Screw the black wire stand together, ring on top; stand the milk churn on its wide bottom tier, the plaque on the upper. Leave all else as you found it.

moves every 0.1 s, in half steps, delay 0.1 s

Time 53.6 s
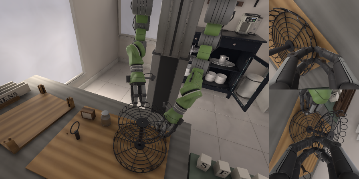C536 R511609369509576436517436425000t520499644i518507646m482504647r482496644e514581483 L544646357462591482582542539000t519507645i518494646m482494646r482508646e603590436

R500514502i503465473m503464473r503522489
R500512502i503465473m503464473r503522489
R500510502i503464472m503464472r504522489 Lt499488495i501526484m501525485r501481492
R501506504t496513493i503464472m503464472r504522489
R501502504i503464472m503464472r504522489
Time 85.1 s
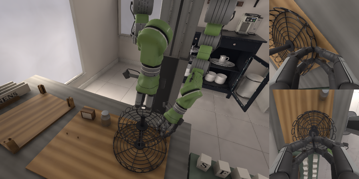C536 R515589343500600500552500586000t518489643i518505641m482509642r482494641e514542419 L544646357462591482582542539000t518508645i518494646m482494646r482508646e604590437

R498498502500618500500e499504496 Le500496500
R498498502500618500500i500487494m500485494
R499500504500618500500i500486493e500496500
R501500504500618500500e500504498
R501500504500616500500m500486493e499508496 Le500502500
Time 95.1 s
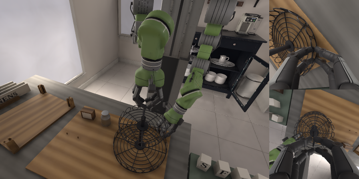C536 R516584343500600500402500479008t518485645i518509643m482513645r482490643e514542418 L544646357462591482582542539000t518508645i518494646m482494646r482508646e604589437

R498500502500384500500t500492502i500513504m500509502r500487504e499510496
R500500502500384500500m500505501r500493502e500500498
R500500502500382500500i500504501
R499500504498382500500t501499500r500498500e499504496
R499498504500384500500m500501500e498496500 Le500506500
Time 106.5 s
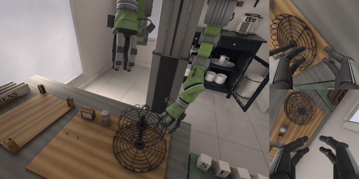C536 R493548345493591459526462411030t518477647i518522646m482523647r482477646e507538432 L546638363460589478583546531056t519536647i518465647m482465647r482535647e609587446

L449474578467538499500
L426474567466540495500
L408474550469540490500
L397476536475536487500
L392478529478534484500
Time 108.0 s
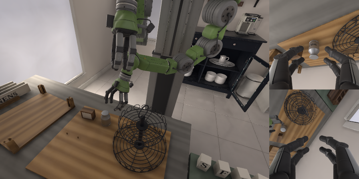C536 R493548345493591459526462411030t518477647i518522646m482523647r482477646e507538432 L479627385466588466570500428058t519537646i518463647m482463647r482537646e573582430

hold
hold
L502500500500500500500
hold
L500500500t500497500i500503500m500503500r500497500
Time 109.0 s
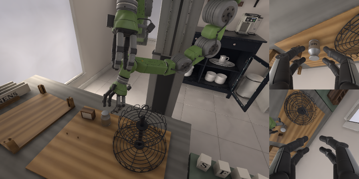C536 R493548345493591459526462411030t518477647i518522646m482523647r482477646e507538432 L476631382466587466570500429046t519531647i518468647m482469647r482532647e570582428

L486524484t500494499i500509498m500509498r500491498
L492518490t500499500i500502500m500501500r500498500
L495510495
hold
hold
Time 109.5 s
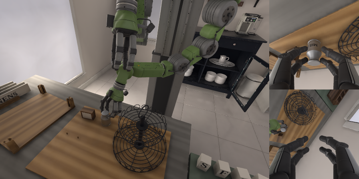C536 R493548345493591459526462411030t518477647i518522646m482523647r482477646e507538432 L472636379465587466570500429037t519527646i518473647m482473647r482527646e567581426

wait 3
L502498502
hold
hold
L502498502m500506502r500494502
hold
Lm500507501
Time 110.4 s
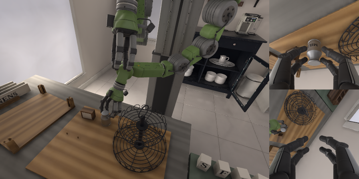C536 R493548345493591459526462411030t518477647i518522646m482523647r482477646e507538432 L473636379465587466570500429038t519527646i518473647m482476649r482524648e567581426

L502498502m500509499r500492500
Lm500510499r500491499
Lm500510499r500491499
Lm500511498r500490498
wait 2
L502494500
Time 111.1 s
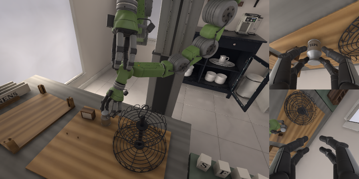C536 R493548345493591459526462411030t518477647i518522646m482523647r482477646e507538432 L473636379465587466570500429038t519527647i518473647m482480650r482521649e567582426

L504486501
L513470503
L526456505
L549446510
L568440514498502502500
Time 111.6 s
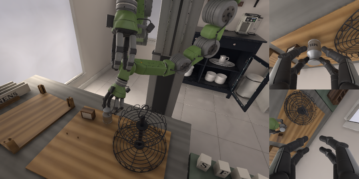C536 R493548345494591459526462411030t518477647i518522646m482523647r482477646e507538432 L478627380465587466570500428038t519527647i518473647m482480650r482521650e572582428

L583440517
L592440517496500501500
L594442517496500501500
L596448517
L598454518498502500500e577504527
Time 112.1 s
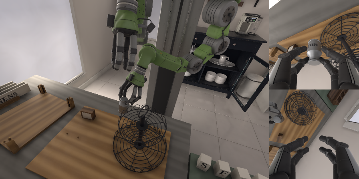C536 R493548345493591459526462411030t518477647i518522646m482523647r482477646e507538432 L502612384463586464569500428038t519527647i518473647m482480650r482521650e593583435

L599462516497500503500e582504532
L604478509e583502536
L605492502498500500500e582500542
Re500500498 L603514493496500501500e580504550
L599534485497498503500
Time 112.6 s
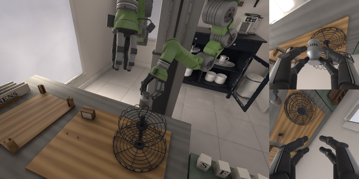C536 R493548345493591459526462411030t518477647i518522646m482523647r482477646e507538432 L529608385460584462568499427038t519527647i518473647m482480650r482521650e615584445

L594552482497498503500
L584558480497498503500
Re498500500 L560554475497498503500e515516550
L535546470497498503500e494520528
L500532463495498503500e481518498
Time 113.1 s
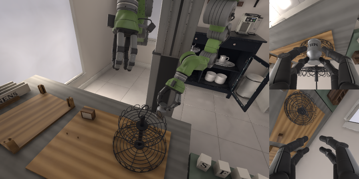C536 R494548345493591459526462411030t518477647i518522646m482523647r482477646e507538432 L547621378458581460569500428038t519527647i518473647m482480650r482521650e623586460

L475520458495498503500
L463508459495498503500
L464504465497500503500
L470506474
L475510479502500500500
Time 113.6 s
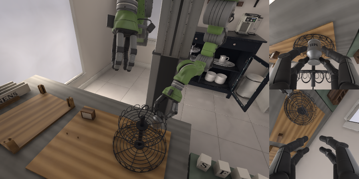C536 R493548345493591459526462411030t518477647i518522646m482523647r482477646e507538432 L539625368456579457570500428038t519527647i518473647m482480650r482521650e616590452

L483516485505500495500
L487522488507500492500
L488524490510500490500
L491528494514500487500
L497532497512500487500
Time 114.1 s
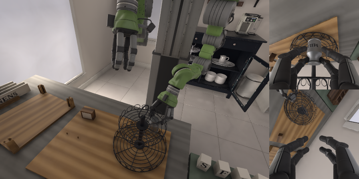C536 R493548345493591459526462411030t518477647i518522646m482523647r482477646e507538432 L535630364462585463570500428038t519527647i518473647m482480650r482521650e609591444

L500528498510500490500
L500516500
L500508502502500498500
hold
hold
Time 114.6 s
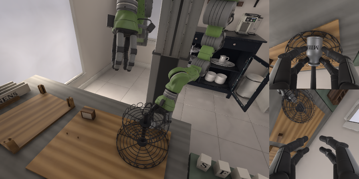C536 R493548345493591459526462411030t518477647i518522646m482523647r482477646e507538432 L534634363466588466570500428038t519527647i518473647m482480650r482521650e606592441

hold
L503500503498500502500
L503500503495500505500
L503500503490500510500
L503498503487500515500
L505498503483500518500
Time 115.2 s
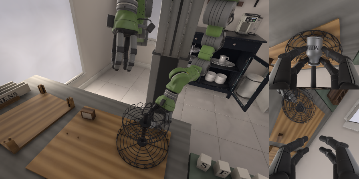C536 R493548345493591459526462411030t518477647i518522646m482523647r482477646e507538432 L534634363462584462570500428039t519528647i518473647m482480650r482521650e610592445

L505500505480500521500
L503504505478500521500
L506506507478500521500
L506504507480500521500
L506502507482500520500
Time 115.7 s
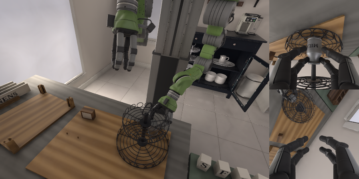C536 R493548345493591459526462411030t518477647i518522646m482523647r482477646e507538432 L535635364448568449570500428039t519528647i518472647m482480650r482521650e619593456

L505502505485500515500
L503502503490498510500
L500500502495498505500
hold
hold
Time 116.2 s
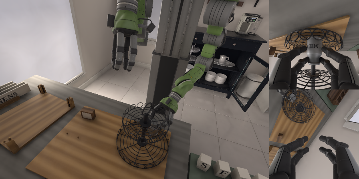C536 R493548345493591459526462411030t518477647i518522646m482523647r482477646e507538431 L536635364442557442570500429039t519528647i518472647m482480650r482521650e622593459

hold
hold
hold
L498500502
hold
L498498502
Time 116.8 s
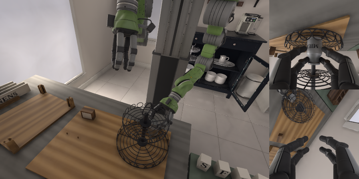C536 R493548345493591459526462411030t518477647i518522646m482523647r482477646e507538432 L535635364442557442570500429039t519528647i518472647m482480650r482521650e622593459

hold
hold
L500500502
L500502502
L500506502
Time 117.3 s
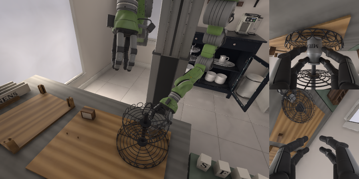C536 R493548345493591459526462411030t518477647i518522646m482523647r482477646e507538432 L535636364442557443570500429039t519528647i518472647m482480650r482521650e622593459

L500506502
L500506502
L500504502
hold
hold
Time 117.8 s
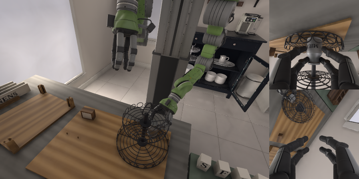C536 R493548345493591459526462411030t518477647i518522646m482523647r482477646e507538432 L535637365442557442570500429039t519528647i518472647m482480650r482521650e622593459

Lm500508498r500492498
L501498504m500503499r500497499
Lt500501500i500499500m500499500r500501500
Lt500502500i500498500m500499500r500501500
Lt500503500i500497500m500498500r500502500
Lt500503500i500497500m500497500r500502500
Lt500505500i500494500m500494499r500506499
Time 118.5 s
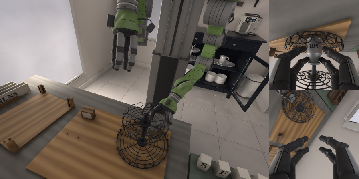C536 R493548345493591459526462411030t518477647i518522646m482523647r482477646e507538432 L535637365442557442570500429044t519530647i518470647m482477650r482524650e622593459

Lt500506500i500494500m500490498r500510498
Lt500504500i500496500m500490497r500509497
Lt499500500i500500499m500493498r500505498
R499500504500502498500t500497500i500504500m500504500r500496500 L502498502t499500500i500499500m500495499r500504499
R494504509499512494500t500491500i500510500m500509500r500491500 L508494507i500499500
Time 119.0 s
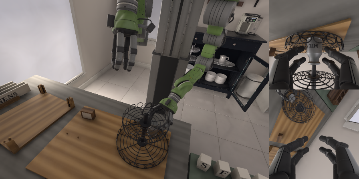C536 R493548345494591459525462411031t518476647i518523646m482523647r482476646e507538432 L535637365442557443570500429053t518535647i518466646m482467647r482533647e622593459

R485510517499526486500t500486500i500515500m500514500r500486500 L513488514
R473518528500546473500t500483500i500518500m500517500r500483500 L519478523
R463526538501560465500t500482500i500519500m500519500r500482500 L526470527t501500500
R457532548500570463500t500482500i500519500m500519500r500481500 L531468528503500495500
R454538553500574461500t500483500i500518500m500519500r500481500 L532468526510498490500
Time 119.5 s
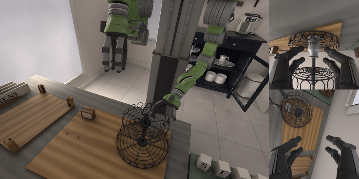C536 R486554353498592460475461411080t518452647i518547647m482547647r482453647e503545436 L541631370442559443570500429054t519535647i518465647m482465647r482535647e626589465

R453546557500576461500t500488500 L533470520517498484500
R450556562498576464500i500507500 L533470513522496477500
R448566564497574468500 L535470509525494472500
R446576563498568472500 L534470507529494471500
R445584559499560478500 L532472507529494471500
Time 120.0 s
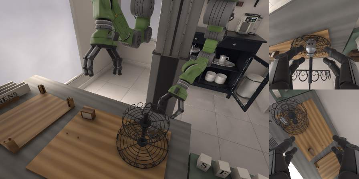C536 R472570369500591458416478451104t518440647i518560647m482560647r482440647e500559450 L551624374458579455573500431054t519535647i518465647m482465647r482535647e623586463

R446590554498554482500 L530474506525494472500
R447594548499546486500 L524480505518494478500
R448598544499540488500 L515486503511496485500
R448598542500538490500 L507492503507498492500
R449600539498538490500
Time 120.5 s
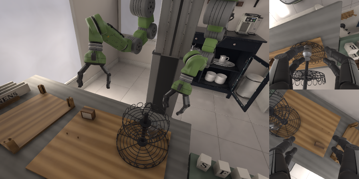C536 R457596382495591458401491492104t518440647i518560647m482560647r482440647e503572463 L556620375474590466575497434054t519535647i518465647m482465647r482535647e617584456

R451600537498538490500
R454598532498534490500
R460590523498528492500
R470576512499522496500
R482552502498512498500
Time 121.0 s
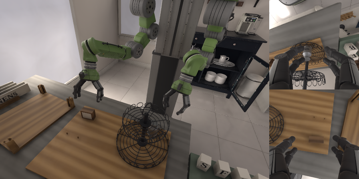C536 R445621389491591459402500521104t518440647i518560647m482560647r482440647e504580467 L556620376474591466575497434054t519535647i518465647m482465647r482535647e617584455

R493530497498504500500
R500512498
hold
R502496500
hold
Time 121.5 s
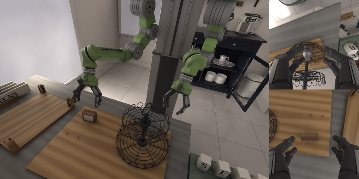C536 R444625388490591459403500522104t518440647i518560647m482560647r482440647e504581467 L556620375474591466575497434054t519535647i518465647m482465647r482535647e617584455

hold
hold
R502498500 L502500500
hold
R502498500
